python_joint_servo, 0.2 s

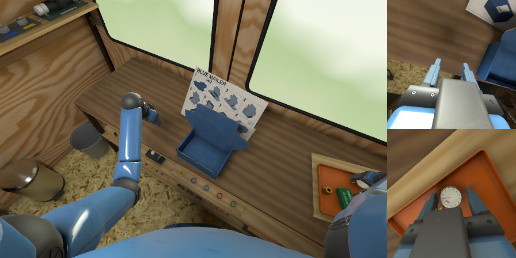R joints 68 43 31 9 -56 -28, 350 -794 35, 24 -24 -94, -69 -72 0, 70. L joints 1 21 93 9 -95 -24, 618 194 164, 31 -15 -94, -42 -91 0, 50. Torso joints 706. Base. Head 0 56. Camera 101 0 860, 56 0 -83, 0 -100 0
right.servo_j([1.182, 0.747, 0.544, 0.166, -0.978, -0.486])
right.gripper.move(0.070)
left.servo_j([0.025, 0.358, 1.615, 0.155, -1.655, -0.420])
left.gripper.move(0.050)
torso.move(0.706)
base.move(0.000, 0.000, 0.000)
head.move(0.000, 0.977)

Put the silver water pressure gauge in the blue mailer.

right.servo_j([1.182, 0.746, 0.546, 0.165, -0.979, -0.485])
right.gripper.move(0.038)
